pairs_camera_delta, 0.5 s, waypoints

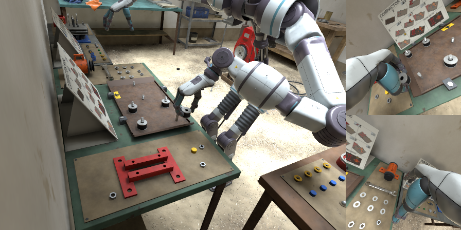R -311 -509 1280, -12 81 57, -94 8 -32, 119, tips 21 -14 152, 30 130 154, 6 130 155. L 57 -22 935, -12 81 57, 89 -17 42, 33, tips 21 -31 153, 33 -82 154, 9 -85 155. Base. Camera 608, 12 -81 -57

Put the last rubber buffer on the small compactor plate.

R: position x=+0 y=-1 z=+0 rotation rx=-0.1 ry=-0.1 rz=+0.0 thumb thumb_x=+0 thumb_y=+0 thumb_z=+0 index index_x=+0 index_y=+0 index_z=+0 middle middle_x=+0 middle_y=+0 middle_z=+0 | L: position x=-20 y=-16 z=+22 rotation rx=-0.1 ry=+0.0 rz=+0.0 grip=-15 thumb thumb_x=+1 thumb_y=-14 thumb_z=-3 index index_x=-1 index_y=+7 index_z=-2 middle middle_x=+0 middle_y=+7 middle_z=-2
